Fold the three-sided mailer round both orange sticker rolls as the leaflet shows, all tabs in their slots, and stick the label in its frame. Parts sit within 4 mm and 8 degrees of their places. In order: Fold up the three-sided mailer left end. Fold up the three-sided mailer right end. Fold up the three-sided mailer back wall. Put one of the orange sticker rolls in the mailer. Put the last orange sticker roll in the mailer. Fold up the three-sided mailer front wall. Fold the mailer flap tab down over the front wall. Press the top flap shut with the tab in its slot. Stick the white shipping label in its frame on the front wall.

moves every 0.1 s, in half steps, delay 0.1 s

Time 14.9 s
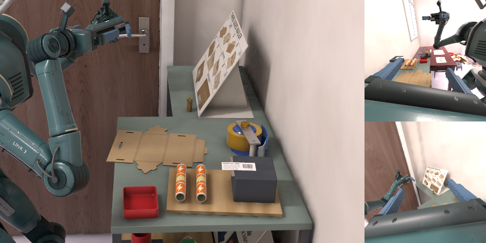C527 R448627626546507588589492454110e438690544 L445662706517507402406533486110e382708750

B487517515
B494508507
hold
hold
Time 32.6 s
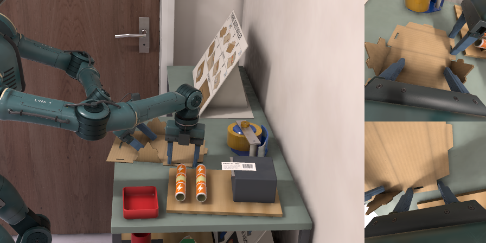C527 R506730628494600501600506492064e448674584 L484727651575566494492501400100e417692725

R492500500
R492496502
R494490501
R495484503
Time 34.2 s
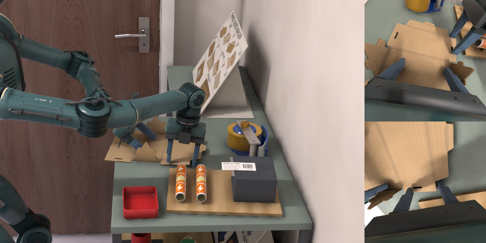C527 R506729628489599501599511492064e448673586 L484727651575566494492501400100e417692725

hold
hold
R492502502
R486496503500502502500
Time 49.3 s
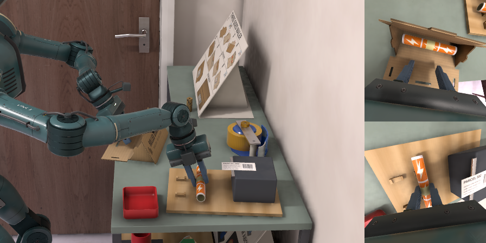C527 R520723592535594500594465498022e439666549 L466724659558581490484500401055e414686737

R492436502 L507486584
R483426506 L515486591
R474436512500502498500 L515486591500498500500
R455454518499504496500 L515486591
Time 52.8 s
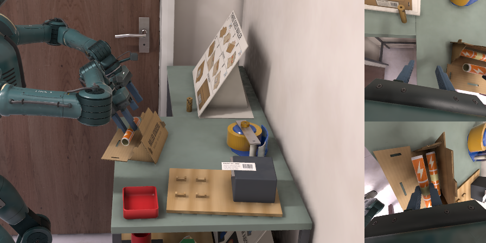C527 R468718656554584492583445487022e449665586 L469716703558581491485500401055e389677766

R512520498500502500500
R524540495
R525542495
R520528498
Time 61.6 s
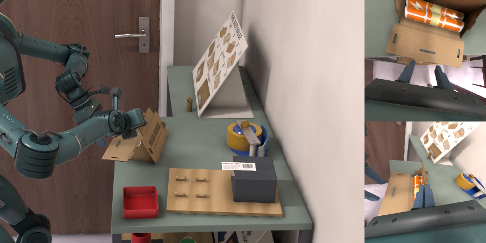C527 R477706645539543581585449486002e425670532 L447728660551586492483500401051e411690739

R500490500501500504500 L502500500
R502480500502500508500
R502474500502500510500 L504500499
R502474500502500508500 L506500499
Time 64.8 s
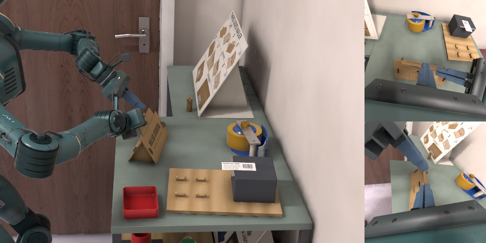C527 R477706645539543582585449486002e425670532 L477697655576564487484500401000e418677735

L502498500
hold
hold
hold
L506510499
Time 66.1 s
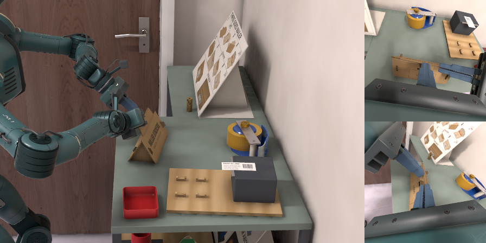C527 R477706645539543582585449486002e425670532 L475704656576564487484500401000e417680736

L504516499
L508510498
L510508498
L514506499
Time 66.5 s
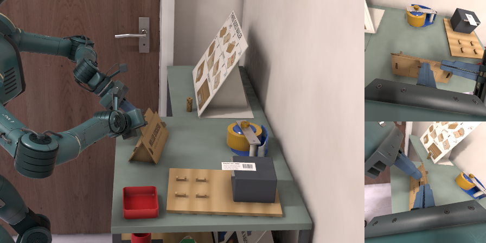C527 R477706645539543581585449486002e425670532 L475706656576563487483500401000e417682736

L518502498
L514496497
hold
hold
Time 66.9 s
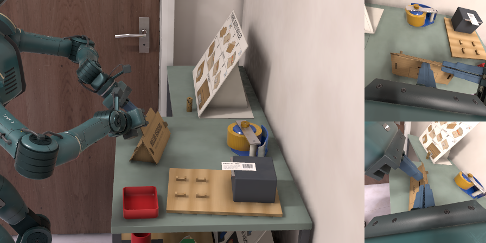C527 R478706644540543581585449485002e425670532 L477707655575565487484500401000e417682735

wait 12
L504498499
L496506501
L488516502
L482520504
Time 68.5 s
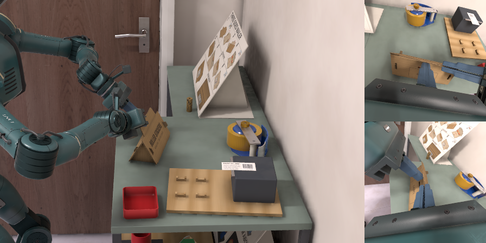C527 R477706644539543581585449485002e425670532 L476708656575564487484500401000e416683735

L480518504
L484512503
hold
hold
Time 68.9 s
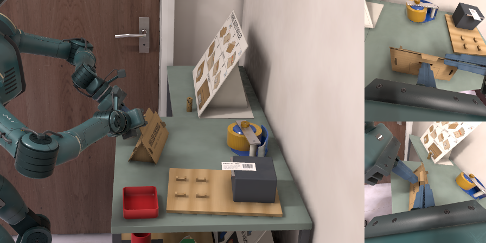C527 R477706645539543582585449486002e425670532 L473711656576564487484500401000e415685736

hold
hold
hold
R500500500500500500514
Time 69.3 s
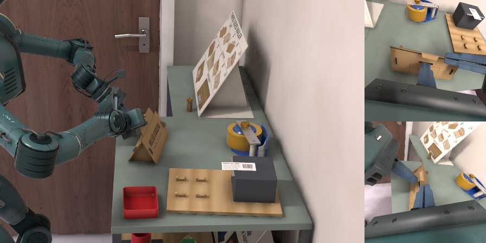C527 R477706645539543582585449486002e425670532 L473711656576564487484500401000e415685736

hold
hold
hold
R496496493 L500498500500502500500
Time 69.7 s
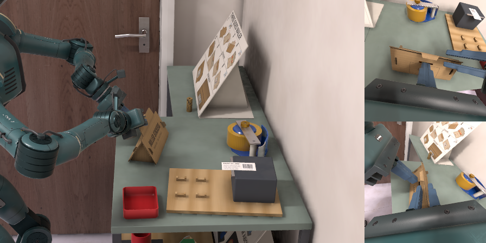C527 R477706645539543582585449486016e425670532 L473711656576564487484500401000e415685736

R487484468498500498500 L499490504500512500500
R484474444493496497505 L497480507498524500500
R503476444487490495500 L498474509498532498500e480472549
R524484456480486492500 L500472510498534498500
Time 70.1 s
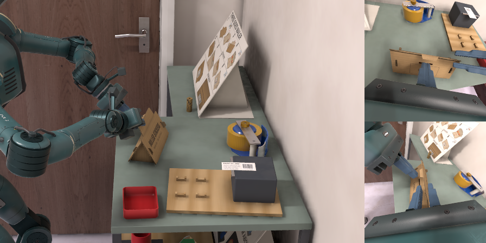C527 R475703638539544581585448488016e420666527 L472709657574564480475499403000e413683740

R541492461471478490512 L500474512498538498500
R563494458460470486500 L500472510498542498500
R581494457454462483518 L502472510498546498510
R591496455449460482500 L508476511498548498507
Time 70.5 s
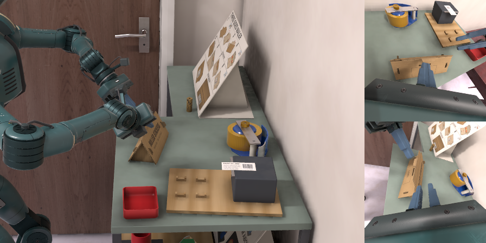C527 R484700629530558576580442513019e421662528 L472703659566563459449499414000e408677751

R590496453449460480514 L512482508498548498510
R590496451449462480500 L516486507498548498500
R592494450449462480506 L520490506498548498517
R595494448447462478500 L521496504498548498500
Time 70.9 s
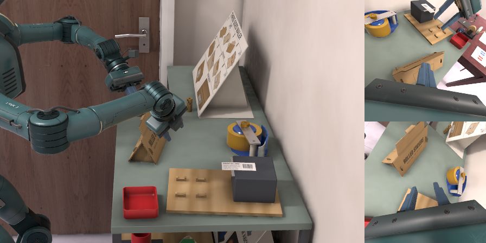C527 R503699619520579558562444556042e433658540 L474699661548562438422498438003e404671756

R595494448447462478507 L521498502498548498511
R595494448447462478500 L521500502497550496500
R591496445447462480505 L521498502495550497507
R578500443451464480500 L521500502498550498500
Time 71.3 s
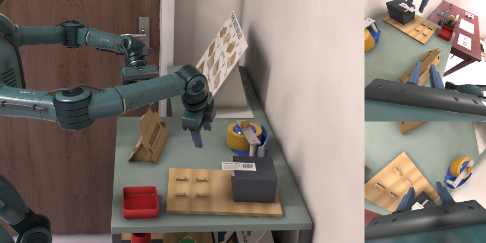C527 R523697608520593531533464587055e444653560 L479698662523560423405498470023e408674751

R558508443455468481500 L519500504498548498506
R535518440460472484500 L519498504497546496500
R518524447467478486500 L517498505497540496500
R508516468 L511498502500524498500
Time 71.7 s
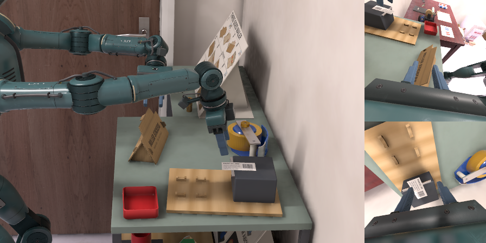C527 R535698597527596506507492599060e448651574 L483698663495557418400499506036e417676737

R502506489 L502500502
R500500498498500498500
R500500500
hold
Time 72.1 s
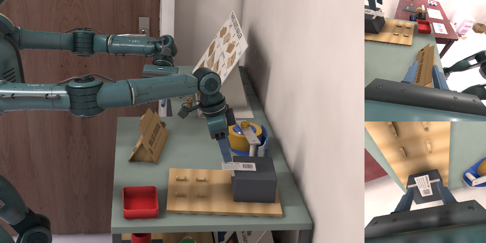C527 R536701593531595500502500600060e447652571 L484697663487557419401500516036e421674731

hold
R495522495500500500493 L498512502
R492544489 L496524501
R494544489 L498528500
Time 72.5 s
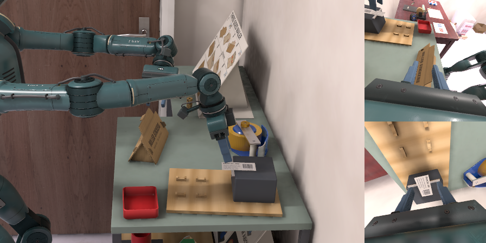C527 R536702592531595499502500600053e447652570 L484698663487557419401500516036e420675732

R499528496 L498524500500502500500
R500514500 L500514502
hold
hold
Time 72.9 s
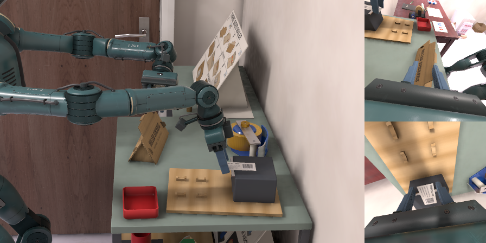C527 R535709591531595499502500600053e447655568 L484702663486557419401500517036e420677731

L502508500
hold
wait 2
R500500500500500500484 L498512500
L492518502
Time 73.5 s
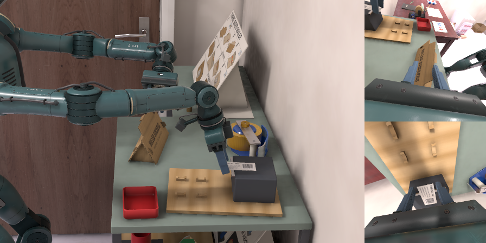C527 R535709591531595499502500600053e447655568 L484702663486557419401500517036e420677731

L490522502
R502502500 L488526502
L490530502
R502502498500502500496 L492530502502498500494
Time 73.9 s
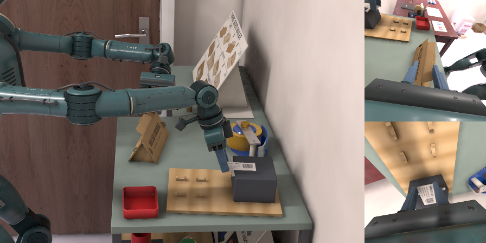C527 R535709591531595500501500600040e447655568 L481704664486557419401500517036e419679734

L496532501
L500532500502500500495
R502498498 L502528500
R502492498 L504524499502500500494
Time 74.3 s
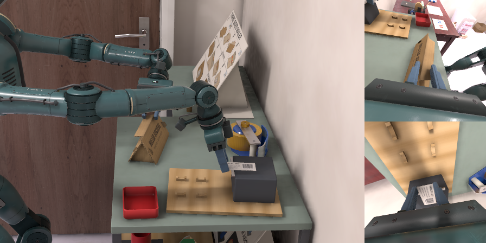C527 R535709591531595500502500600039e447655567 L480710664486557419401500517027e417682734

R502484498500500500500 L504518499
R502480498 L504518499502500502490
R502480502
R502480502
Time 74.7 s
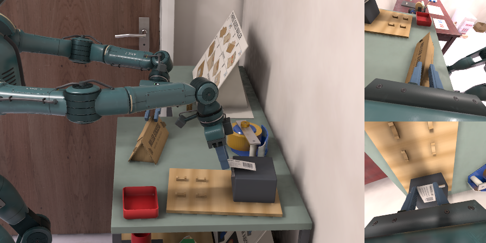C527 R535706591531595500502500600039e447654567 L482711664487556418401501516015e418682733

R500486502
L498516500504500501497
hold
hold
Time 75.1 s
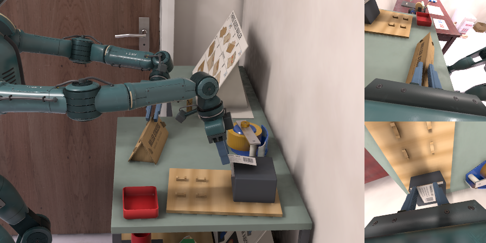C527 R535703591531595500502500600039e446653568 L482711664487556418401501516014e418682733

hold
hold
R502502502
hold
R502502502
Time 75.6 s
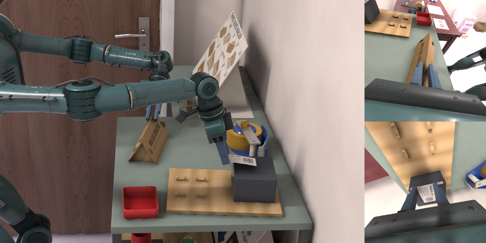C527 R535703591531595500502500600039e447653568 L482711664487557419401501516014e418682733

hold
hold
R477494509505508497500
R452488516511518494500e468478423 L498514500
R440484516514520491500e463474418
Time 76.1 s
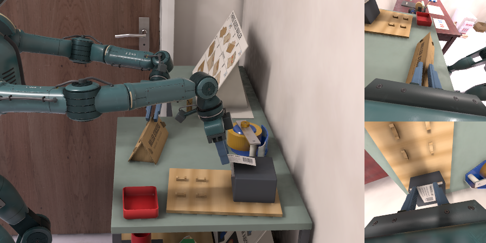C527 R533702592532595500504498600039e446652565 L482711664487556418401501517014e418682733

R428486527518524488500 L498512500
R416488540522530487500 L498510500
R412490549523532485500
R411494553523532485500
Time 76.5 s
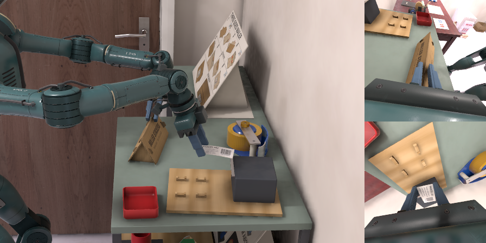C527 R518699597541591505522485596039e437648547 L482711664487557419401501516014e418681733

R411496555523532485500
R414496557523532485500
R414496557523532485500
R414498557523534485500
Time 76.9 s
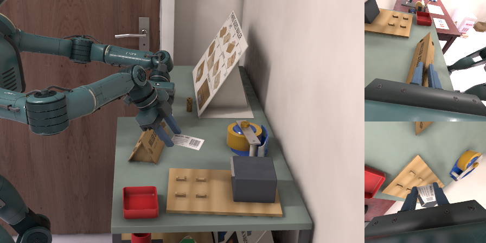C527 R499698609554584509541465584039e431648539 L482711664487557419401501516014e418681733

R420502555523534485500
R427508560523534485500
R434516567525536485500e545506558
R441522569525538483500e555510580
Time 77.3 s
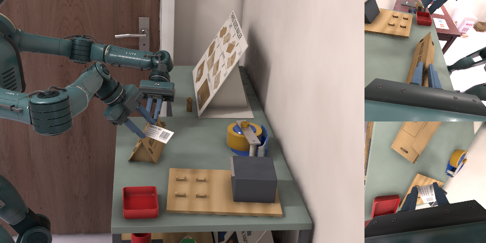C527 R481698621566575508554446565039e434649543 L482711664487557419401501516014e418681733

R452530573527538482500e558524604
R459536578527538482500
R470540580527538482500e545530640
R478542580525538483500e532506647
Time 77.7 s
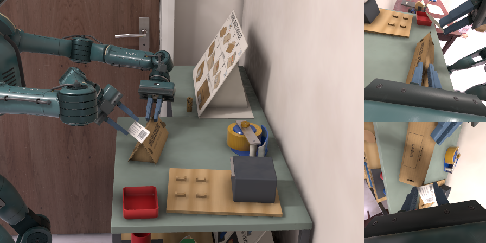C527 R469704637577564502559428536039e446654564 L482711664487557419401501516014e418681733

R487544576523536483500e514494648
R497544574521532483500e500492639
R507544572520528486500e489498625
R516540568518524488500e483502604
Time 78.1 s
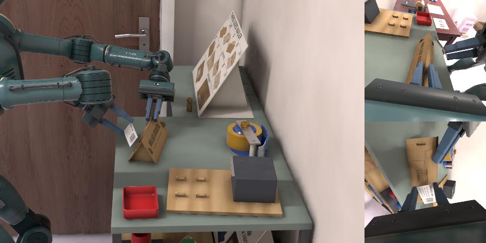C527 R466713654584554491554416507039e449654596 L482711664487557419401501516014e418682733

R514528546513516493500e484502571
R506510519e492492528
Re497490507
R500502500500500500500
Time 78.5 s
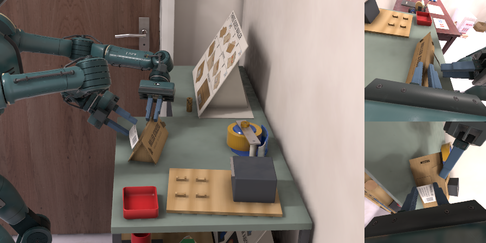C527 R468719664586550486549413492039e445653611 L482711664487557419401501516014e418681733

hold
hold
hold
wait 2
R500498498
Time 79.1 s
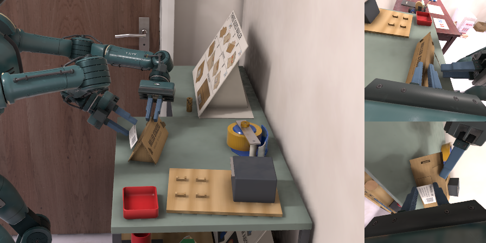C527 R468719664586550486549413492039e445654612 L482711664487557419401501516014e418681733

hold
hold
hold
R508506498
R516510497
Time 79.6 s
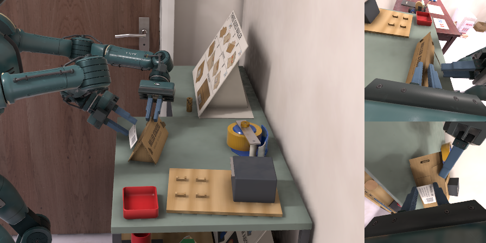C527 R468718664586550486549413492039e445653611 L482711664487557419401501516014e418681733

R520512498
R521510502
R519510502
R516510501
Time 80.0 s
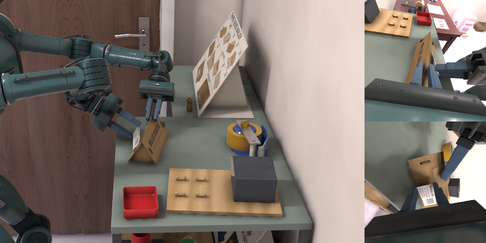C527 R471720663586550485549413492039e446654611 L482711664487557419401501516014e418681733

R514510499
R510508500
R506506501
R504504501502498502510
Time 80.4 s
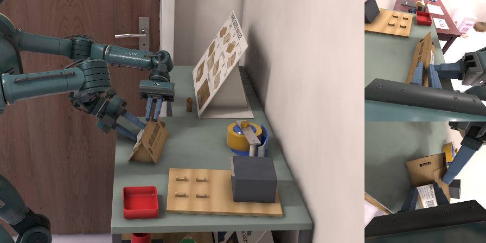C527 R474722663586550485549413492039e446655610 L482711664487557419401501516014e418681733

R502502500502498502505
R502502500
hold
hold
